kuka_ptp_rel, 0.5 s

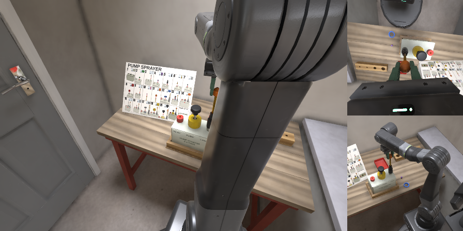R joints -23 12 82 0 85 -168, 453 95 333, 0 0 -100, -19 98 0, 25. Torso joints 366. Base. Camera -92 34 676, 69 30 -66, 40 -92 0

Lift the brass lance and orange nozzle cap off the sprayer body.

PTP_REL {A1 -0.03, A2 -0.16, A3 -0.82, A4 0.00, A5 0.98, A6 0.04}
GRIP(0.3)
